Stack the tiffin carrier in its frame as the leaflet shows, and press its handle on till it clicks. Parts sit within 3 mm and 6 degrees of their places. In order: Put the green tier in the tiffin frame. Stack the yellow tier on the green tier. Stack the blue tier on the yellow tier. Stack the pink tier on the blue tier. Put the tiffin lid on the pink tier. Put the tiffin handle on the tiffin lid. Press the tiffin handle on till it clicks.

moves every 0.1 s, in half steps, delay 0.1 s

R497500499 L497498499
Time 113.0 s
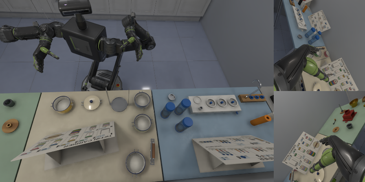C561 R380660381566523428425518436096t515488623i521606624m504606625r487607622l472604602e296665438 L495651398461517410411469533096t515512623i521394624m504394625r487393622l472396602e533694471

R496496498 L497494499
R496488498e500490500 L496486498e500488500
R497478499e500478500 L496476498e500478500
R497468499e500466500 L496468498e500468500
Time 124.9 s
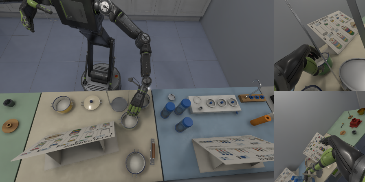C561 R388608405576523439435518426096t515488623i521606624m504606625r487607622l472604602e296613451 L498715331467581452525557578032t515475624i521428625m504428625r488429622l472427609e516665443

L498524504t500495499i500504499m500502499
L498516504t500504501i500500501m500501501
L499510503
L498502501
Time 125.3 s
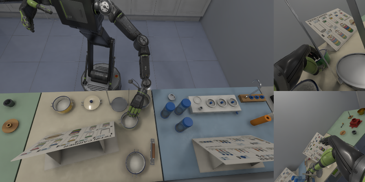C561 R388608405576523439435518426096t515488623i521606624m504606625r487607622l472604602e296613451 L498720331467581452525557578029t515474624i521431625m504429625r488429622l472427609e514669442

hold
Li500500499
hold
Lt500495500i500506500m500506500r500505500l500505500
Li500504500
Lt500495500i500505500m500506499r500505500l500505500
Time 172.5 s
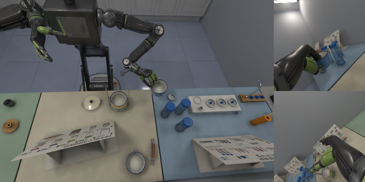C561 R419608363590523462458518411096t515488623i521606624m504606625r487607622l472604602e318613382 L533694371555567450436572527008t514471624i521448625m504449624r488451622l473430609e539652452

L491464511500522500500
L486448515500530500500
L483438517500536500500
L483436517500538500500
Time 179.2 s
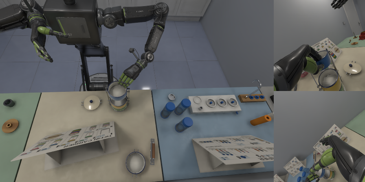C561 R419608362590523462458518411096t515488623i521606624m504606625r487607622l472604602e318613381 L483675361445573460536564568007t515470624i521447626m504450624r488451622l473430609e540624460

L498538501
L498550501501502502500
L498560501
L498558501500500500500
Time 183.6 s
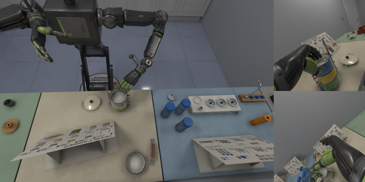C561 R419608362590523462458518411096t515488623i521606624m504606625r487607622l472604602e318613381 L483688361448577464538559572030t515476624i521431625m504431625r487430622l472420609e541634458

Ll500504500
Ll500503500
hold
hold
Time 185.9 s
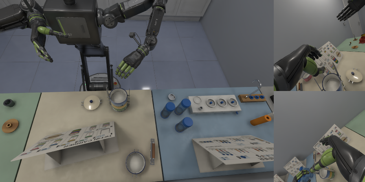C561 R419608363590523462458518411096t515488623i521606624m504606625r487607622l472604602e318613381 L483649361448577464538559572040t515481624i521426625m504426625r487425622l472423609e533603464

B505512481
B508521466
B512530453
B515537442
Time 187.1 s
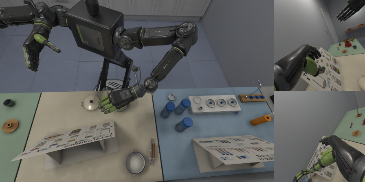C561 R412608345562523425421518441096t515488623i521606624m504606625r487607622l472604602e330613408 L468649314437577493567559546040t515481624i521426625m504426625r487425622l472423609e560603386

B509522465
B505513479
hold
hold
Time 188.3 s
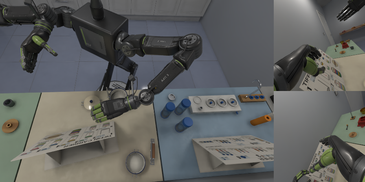C561 R410608342555523420416518448096t515488623i521606624m504606625r487607622l472604602e335613413 L463649307437577498570559540040t515481624i521426625m504426625r487425622l472423609e561603366

L513496505
L535498508
L562502508
L581510508
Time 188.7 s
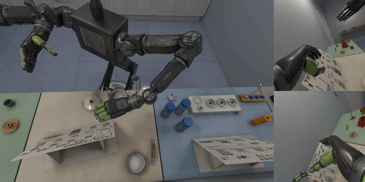C561 R409608342555523420416518448096t515488623i521606624m504606625r487607622l472604602e335613413 L468649307436577498570559540040t515481624i521426625m504426625r487425622l472423609e561602369

L591526495
L588542480
L577556467499498496500
L565566457499494491500
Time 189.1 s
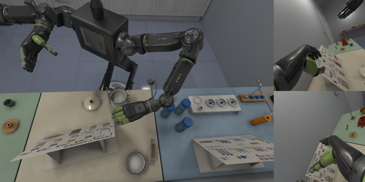C561 R410608343555523419416518448096t515488623i521606624m504606625r487607622l472604602e335613413 L487656305436577498570559540040t515481624i521426625m504426625r487425622l472423609e564602374

L556572451498492487500
L550572449500490486500
L541572447500488486500
L536574446497488485500
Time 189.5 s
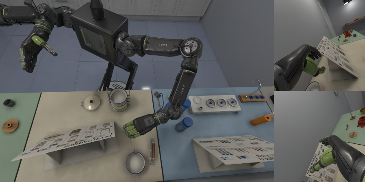C561 R410608342555523419416518448096t515488623i521606624m504606625r487607622l472604602e335613413 L499672293444582494572553544040t515481624i521426625m504426625r487425622l472423609e565609368

L535576444497488485500
L533576443500488486500
L533576443500488486500
L532574444498488487500
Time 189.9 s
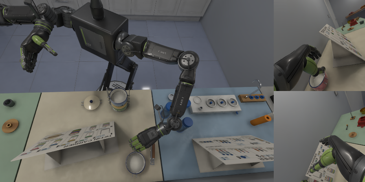C561 R410608342555523419416518448096t515488623i521606624m504606625r487607622l472604602e335613413 L507689281453588489574546550040t515481624i521426625m504426625r487425622l472423609e564621360

L530572448498488487500
L529570453500490486500
L521554466499492488500
L509534482498494494500
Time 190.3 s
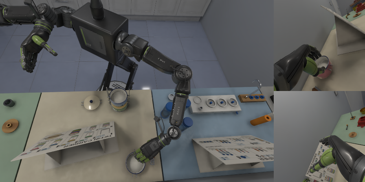C561 R410608342555523419416518448096t515488623i521606624m504606625r487607622l472604602e335613413 L514706269463592486574539555040t515481624i521426625m504426625r487425622l472423609e563642356

L504514495
hold
hold
hold
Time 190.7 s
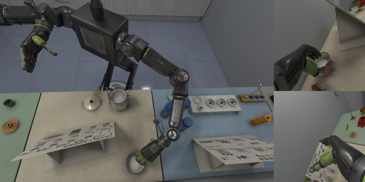C561 R410608342555523419416518448096t515488623i521606624m504606625r487607622l472604602e335613413 L515709268464592485573538557040t515481624i521426625m504426625r487425622l472423609e562648356

hold
L499506503t500496500i500504500m500503500r500504500l500504500
L502518503i500501500m500501500
L502530503i500503500m500503500r500503500
L502536503t500496500
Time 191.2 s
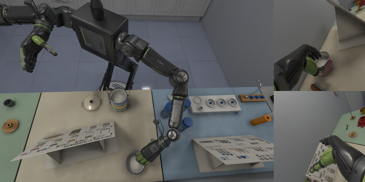C561 R410608342555523419416518448096t515488623i521606624m504606625r487607622l472604602e335613413 L515711268465592485573538556035t515478624i521428625m504428625r487428622l472426609e562650355

L501534504t499500500
L501528504t500496499i500501500
L499520503t500501500
L498512504
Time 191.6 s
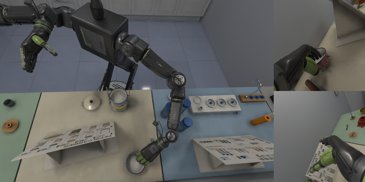C561 R410608342555523419416518448096t515488623i521606624m504606625r487607622l472604602e335613413 L516719268464592485573538556031t515475624i521430625m504430625r487429622l472427609e560655355

L499504503
L499500503
hold
hold
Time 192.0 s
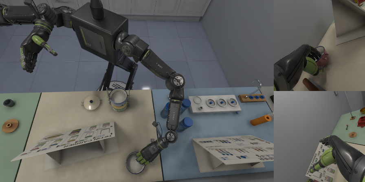C561 R410608342555523419416518448096t515488623i521606624m504606625r487607622l472604602e335613413 L515721268464592485573538556031t515476624i521430625m504430625r487429622l472427609e559657355

Lt500496500i500503500m500505500r500505500l500505500
hold
Lt500496500i500503500m500505500r500505500l500505500
Lt500496500i500503500m500505500r500505500l500505500
Li500503500m500505500r500505500l500505500
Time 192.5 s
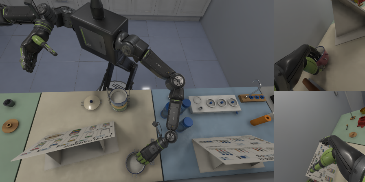C561 R410608342555523419416518448096t515488623i521606624m504606625r487607622l472604602e335613413 L515721268464592485573538556024t515472624i521433625m504435625r487434622l472432609e559657355

Lt500497500i500503500m500505500r500505500l500505500
Lt500497500i500503500m500505500r500505500l501505500
Lt500496500i500503500m500505500r500505500l501505500
Li500504500m500505500r500505500l500505500
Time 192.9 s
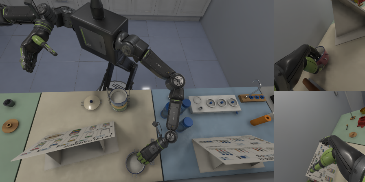C561 R410608342555523419416518448096t515488623i521606624m504606625r487607622l472604602e335613413 L515721268464592485573538556015t515469624i521436625m504441625r487440622l472438609e559657355

Lm500505500r500505500l500499500
Lt499501500i500504500m500505500r500505500l500498500
Li500504500m500504500r500504500
Li500504500
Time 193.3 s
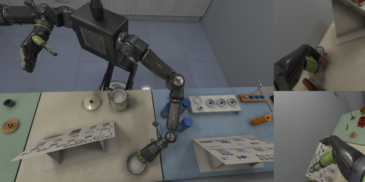C561 R410608342555523419416518448096t515488623i521606624m504606625r487607622l472604602e335613413 L515721268464592485573538556008t515467624i521441625m504447626r487447622l473440609e559657355

Lt500501500i500504500
Lt500495499i500501499m500501499r500502500l500501500
Lt501492498i500501499m500501499
L499496503t501494499
L499490503t500496499i500503499m500501500r500501500
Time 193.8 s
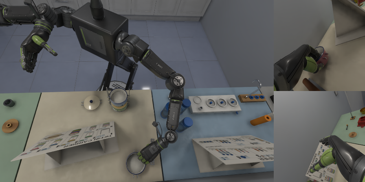C561 R410608342555523419416518448096t515488623i521606624m504606625r487607622l472604602e335613413 L515721268465592485573538556004t515465624i521443625m504450625r487450622l472440609e559657355

L499478503t500496499l500501500
L498464504t500495499i499504499
L499448506t500493498i499505498m500502499
L501432504l501502500
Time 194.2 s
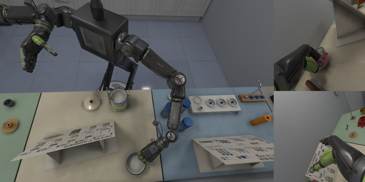C561 R410608342555523420416518448096t515488623i521606624m504606625r487607622l472604602e335613413 L515716268465592485573538557004t516466624i521443625m504451625r487451622l472440610e560654355

L499432503t499492497
L498446504500500500500t499491497r500501499l501502499
L498464504t499490497i500506498m500502499
hold
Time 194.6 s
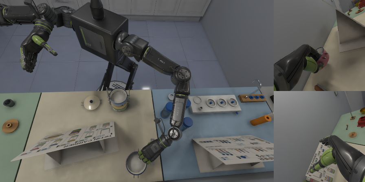C561 R410608342555523419416518448096t515488623i521606624m504606625r487607622l472604602e335613413 L515704268465592485573537557003t516465624i520443625m504451625r487451622l473442609e563644356

hold
L499496503l500499500
hold
hold
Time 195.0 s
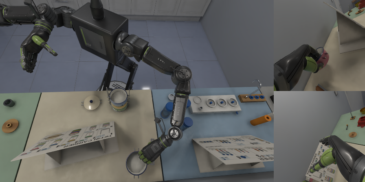C561 R410608342555523419416518448096t515488623i521606624m504606625r487607622l472604602e335613413 L515703268465592485573537557003t516465624i521443625m504451625r487451621l473441609e563643356

hold
hold
L501496504
hold
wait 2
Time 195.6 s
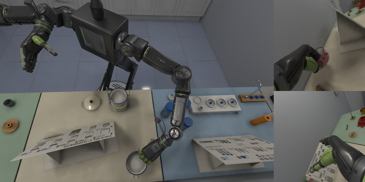C561 R410608342555523419416518448096t515488623i521606624m504606625r487607622l472604602e335613413 L516703268465592485574537557003t516465624i521443625m504451625r487451622l472440609e563643356

L497482509t498490497i500505499r501502499
L497464517
L494438531
L490420546e502384520
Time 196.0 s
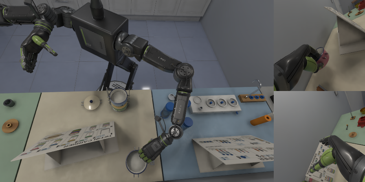C561 R410608342555523419416518448096t515488623i521606624m504606625r487607622l472604602e335613413 L515699270465592485573537557003t515465624i521443625m504451625r488451621l473440609e564638356

L488410557t498490497i500506498r500501500
L487408562
L490410563500506500500
L489414561500514500500
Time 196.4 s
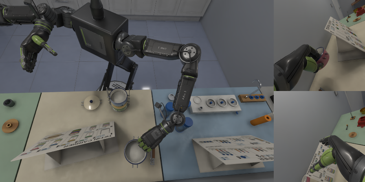C561 R409608343555523419416518448096t515488623i521606624m504606625r487607622l472604602e335613413 L513680281465592484574537557003t515465624i521444625m504451625r488451622l473440609e564613364

L489426551498524501500
L491438543497534502500
L492444537497538502500
L492446537498538501500
